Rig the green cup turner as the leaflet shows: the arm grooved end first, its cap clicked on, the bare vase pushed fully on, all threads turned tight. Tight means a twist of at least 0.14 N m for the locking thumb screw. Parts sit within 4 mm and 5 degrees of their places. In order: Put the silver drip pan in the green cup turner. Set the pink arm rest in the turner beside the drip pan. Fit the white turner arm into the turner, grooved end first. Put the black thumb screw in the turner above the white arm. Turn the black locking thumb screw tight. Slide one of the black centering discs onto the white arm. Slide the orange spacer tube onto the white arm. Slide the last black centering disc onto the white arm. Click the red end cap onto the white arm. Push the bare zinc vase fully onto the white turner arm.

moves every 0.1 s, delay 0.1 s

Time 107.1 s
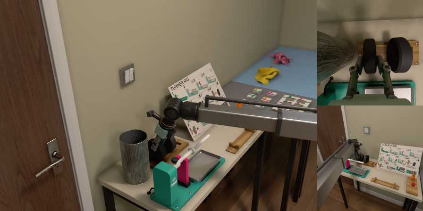C527 R490705558467591526562500579029e532654536

R500499500
R501489500
R502476500500500500490
R507459502
R514448504
R523442507
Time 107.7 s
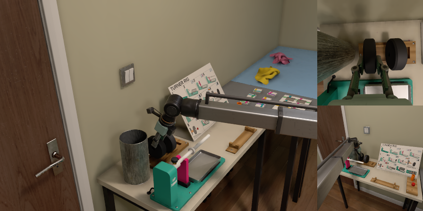C527 R491697558467591526562500579029e534645536

R531441509
R536441511
R539441511
R540443511
R542443512
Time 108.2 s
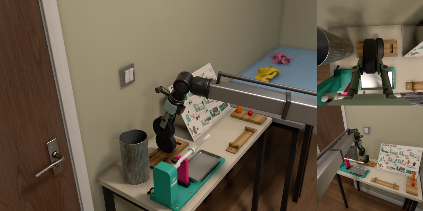C527 R503674562467591526562500579029e547624539

R543445512
R545448512500500501500
R550453511
R555460511
R560477509
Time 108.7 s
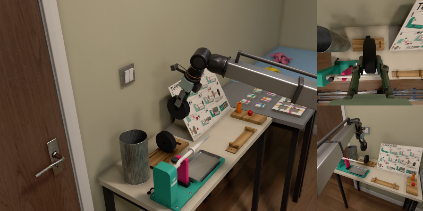C527 R521653567466591526562500579029e565607543

R562495507
R557520504
R549539501
R540553498
R533561496500500499500
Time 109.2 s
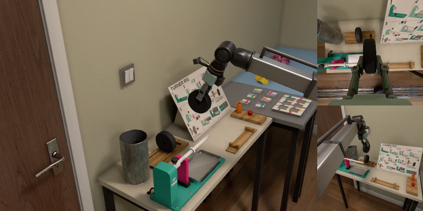C527 R544656569466590526562501579029e586613544

R528564495
R524565493
R518561491
R512554488
R503538485
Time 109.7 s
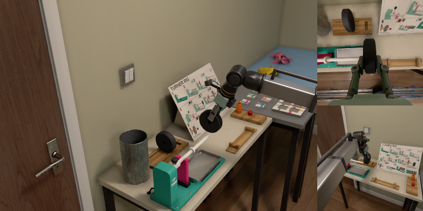C527 R554681567467591526562500579029e595635541

R497522484
R494509488
hold
hold
hold
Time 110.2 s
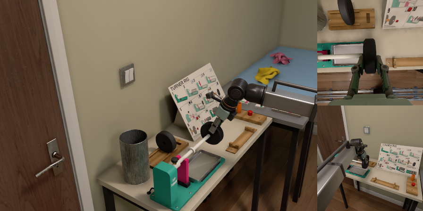C527 R553689562467591526562500579029e595640537

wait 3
R498500497
R495500494500500501500
R490500488
R486500482
R481500476
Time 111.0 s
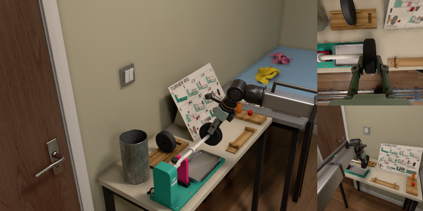C527 R551689560466591526562501579029e594640536

R477500471
R475499468
R473499466
R474499466
R473500466
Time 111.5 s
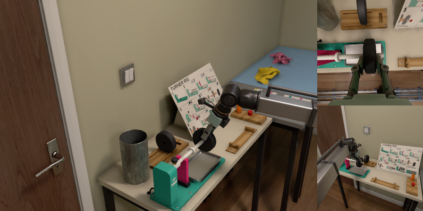C527 R541689547466590526562501579029e584640524

R474500467
R475500468
R479500473
R484499479
R490499488
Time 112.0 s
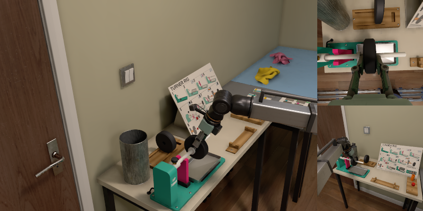C527 R532689535466590526562500579029e575640514

hold
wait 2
R500500499500500500516
hold
hold
R500500500
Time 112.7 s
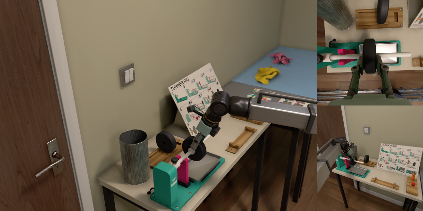C527 R531689533466591526562500579036e574640512

hold
hold
hold
hold
R505489497
R510477497500500500497
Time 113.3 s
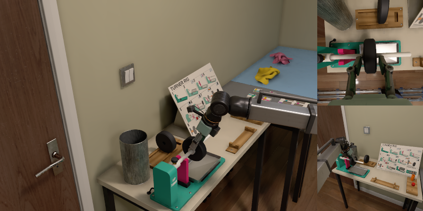C527 R531689533466591526562500579046e574640512

R520465504500502500497
R527462517500504499500
R534470536500506499500
R537482550499506498500
R538495559499506499500
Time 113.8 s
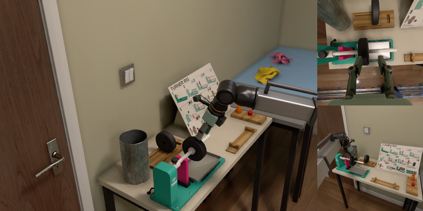C527 R540676539468591527565500576043e583629518

R538503562499505499500
R537508563500504499500
R537510563500504500500
R537512564500504500500
R537513564500504500500
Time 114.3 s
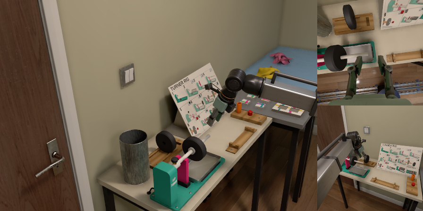C527 R554678564471591528570500572043e595631540

R537514564501504500500
R536515563501503500500
R536516563501503500500
R536516563500503500500
R536517563500503500500
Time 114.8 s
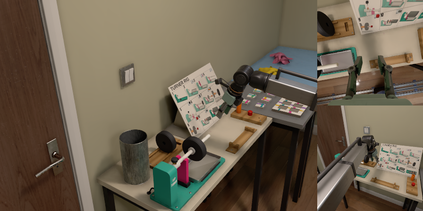C527 R569684589472591530573500568043e607636561

R536517562500503500500
R535518562501503500500
R535518563501503500500
R535518563501503500500
R536518563501503500500
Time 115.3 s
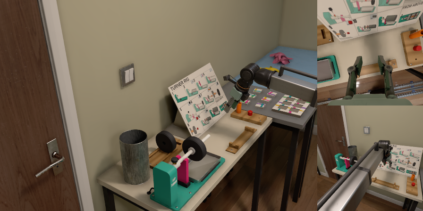C527 R583691614473591531576500565043e618643582

R535518563501503500500
R536518562501503500500
R535519562500503500500
R535520562
R532521560500502501500
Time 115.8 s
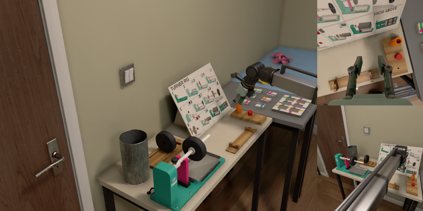C527 R597698639474591533578500562043e629649604

R528524557501502500500
R519528547501502500500
R509532536
R501530524
R498525515
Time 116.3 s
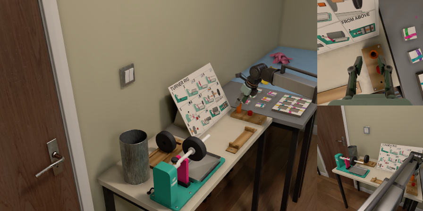C527 R605709659474591534580500561043e635659620

R498516508
hold
R499503501
hold
hold
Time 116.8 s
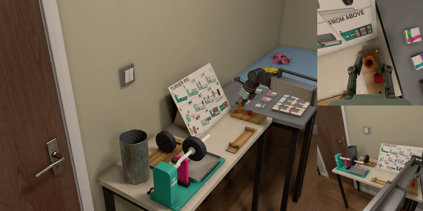C527 R605714662474591534580500560043e634662622

R500501499500501500474
R500502499
hold
hold
hold
R500498500
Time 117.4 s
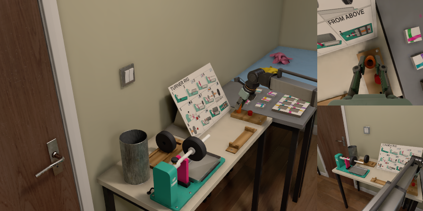C527 R605714662475591534580500560024e634663622

R500489500
R499477499499500501490
R495464491497499503500
R490458482493498507500
R482466466488496512500
R475480454483494517500
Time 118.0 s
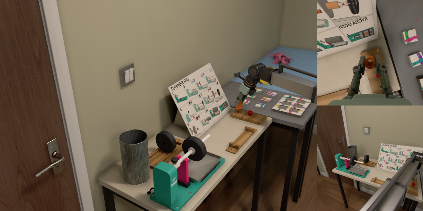C527 R603704658471591530579506560024e634652621

R470492445480493520500
R468497441478492521500
R468498440477493522500
R468498440477493522500
R468498440477494522500
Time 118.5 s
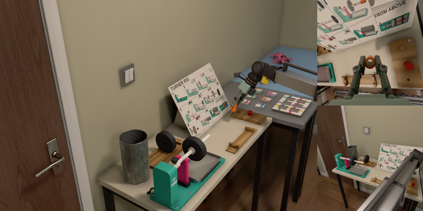C527 R591700637446584502568542561024e637654615

R467498439477494522500
R467498439477494523500
R467498439477495523500
R468497439477496523500
R468498439476497522500
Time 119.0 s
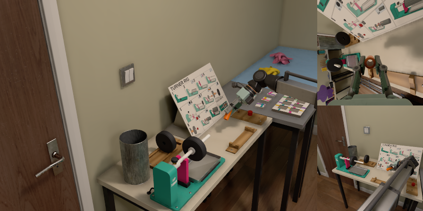C527 R578699613425560474545576546024e636666607

R468497439476497522500
R468498439476498522500
R468497440477498522500
R469497441477499522500
R470497444480499520500
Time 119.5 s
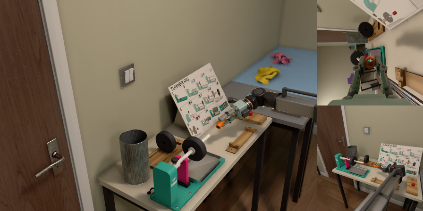C527 R565698588413524457518597519024e631683592

R472498449483500516500
R477498461489500511500
R482499472
R489499484
hold
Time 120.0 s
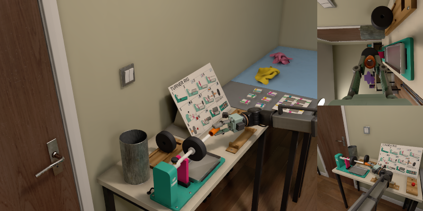C527 R556697571411500455500600500024e624693580

hold
hold
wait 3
R499500499499499500500
R498500498499498500500
R497500496498497500500
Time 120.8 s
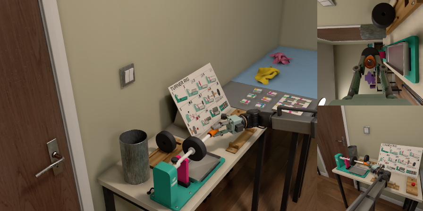C527 R555697570411500454500600500024e623693579

R495500494
R492500489
R487500483
R482500476
R478500472
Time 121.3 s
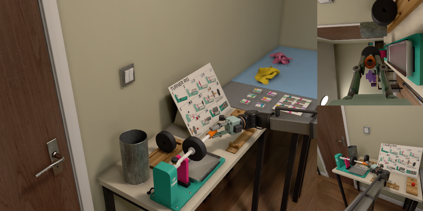C527 R552697566412499452500600498024e620693576

R476500469
R474500467
R475500467
R475500468
R479500474
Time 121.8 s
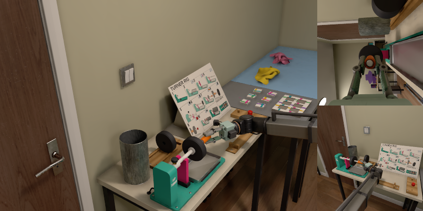C527 R542697553412499452500600499024e611693565

R484500480
R491500488
hold
hold
hold
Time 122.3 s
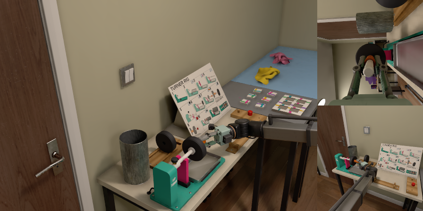C527 R537697547412499452500600498024e608693560

R500500500500499500521
hold
hold
hold
hold
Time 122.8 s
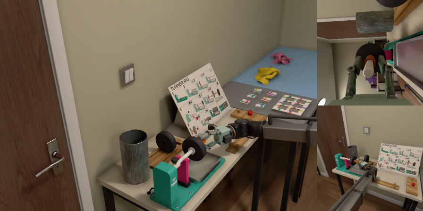C527 R537697547412499452500600499045e607693561

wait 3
R512500503
R526499505502501499500
R541493504507501495500
R548486499514501490500
R544478493521501484500
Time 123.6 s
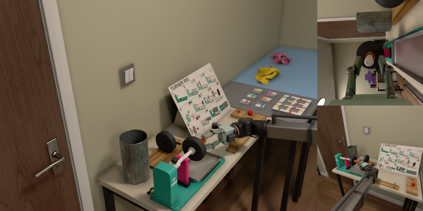C527 R545696548412503452502600502045e617688561

R537474490526501481500
R529473489529502479500
R522474491530502479500
R515476494531502480500
R507480499532501480500
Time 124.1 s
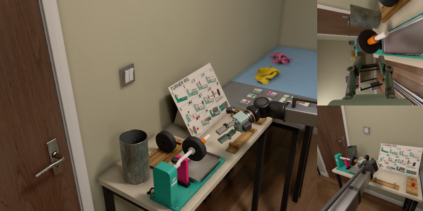C527 R559686544417541462527589537045e626660550

R495485504532501481500
R482489511532501481500
R466496518532501481500
R453502524530501480500
R443508529527501481500
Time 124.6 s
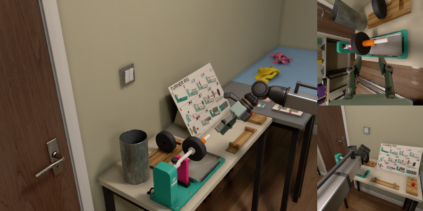C527 R554681547432572488547555569045e611642541

R437513531523501482500
R435516532519502484500
R434518533516502485500
R435519532514502485500
R436520532512502486500
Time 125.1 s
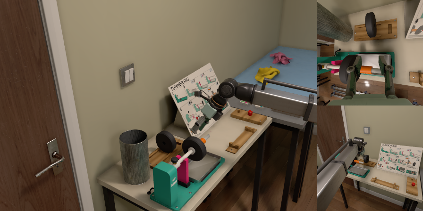C527 R529687560451586513558521579045e576641543

R440523529510502488500
R447527527508502490500
R458531523506502493500
R468533518504501495500
R479529513
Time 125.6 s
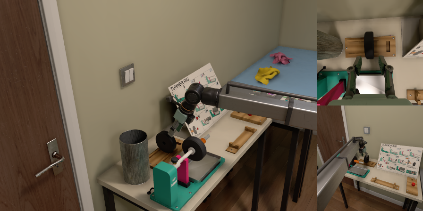C527 R507697571465590525561502579045e548648548

R487525509
R493516505
R496508502
hold
hold
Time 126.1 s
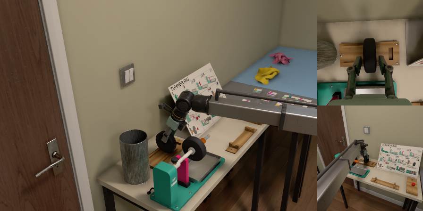C527 R502705574466591526562500579045e544654549

R500501500
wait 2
R500500500500500500476
hold
R500499500
hold
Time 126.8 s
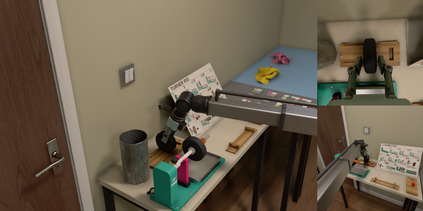C527 R502705574466591526562500579029e544654549

hold
R501497500
R501487500
R505475501
R519465503
